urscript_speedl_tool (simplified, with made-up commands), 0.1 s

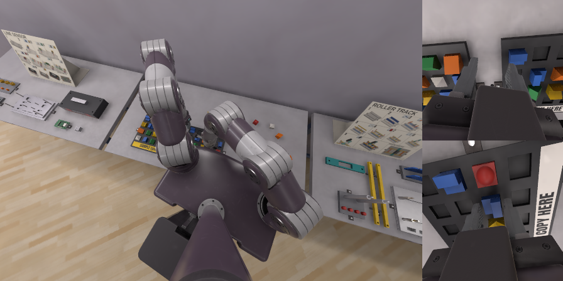R -7 845 269, 0 100 1, -28 1 -96, 37. L -168 814 425, 0 100 1, 86 0 -52, 48. Base. Camera 885, 0 93 36, 100 0 0

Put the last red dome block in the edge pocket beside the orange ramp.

right: speedl(in_tool([0.031, -0.002, -0.096, -0.01, 0.01, -0.18]), a=5)
right: rq_move(155)
left: speedl(in_tool([0.082, 0.112, 0.001, -0.02, 0.00, 0.09]), a=5)
left: rq_move(124)
set_base([0.000, 0.000, 0.00])
